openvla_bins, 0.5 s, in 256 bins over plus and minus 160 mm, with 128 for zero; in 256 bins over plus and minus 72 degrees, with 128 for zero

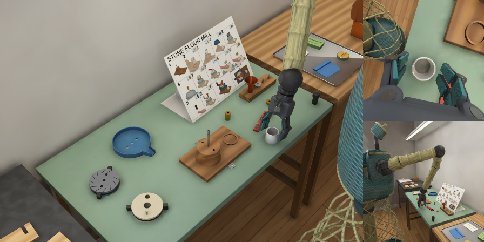R 359 40 1766, -18 84 51, -71 -46 53, 76. Base. Camera 1299, -3 -73 -69

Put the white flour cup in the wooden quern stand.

128 129 129 128 128 128 92 128 128 128
